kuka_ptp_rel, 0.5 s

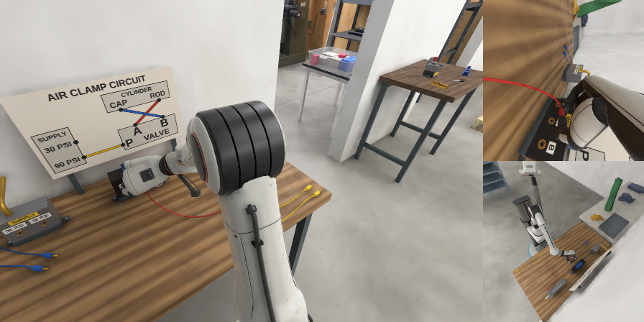R joints 10 18 114 -78 -53 7, 719 50 967, 79 1 -62, -1 100 0, 1, tips 25 50 155, 26 80 157, 9 63 92, -14 60 82, -30 58 74. Torso joints 480. Base. Camera 12 106 1558, 63 -45 -63, -58 -81 0

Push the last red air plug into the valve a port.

PTP_REL {A1 -0.01, A2 3.29, A3 -1.25, A4 0.73, A5 -0.17, A6 -1.76}
GRIP(0.0)
